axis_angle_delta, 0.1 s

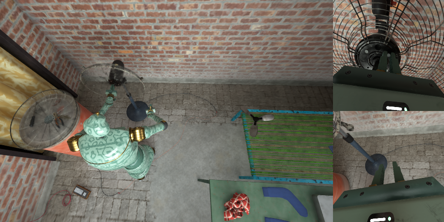R 522 -308 731, 74 3 -67, 5 -100 1, 24. L 734 59 997, 98 -18 0, 18 98 11, 9. Base. Camera -274 -460 2359, 40 -2 -91, -14 -99 -4

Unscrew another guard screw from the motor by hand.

right position: -0.2 0.0 0.1; rotation: -0.21 -0.98 0.00 0.1
left position: -0.5 0.1 0.0; rotation: 0.81 -0.56 0.19 0.4; gripper: 0.0
base: 0.0 0.0 0.0
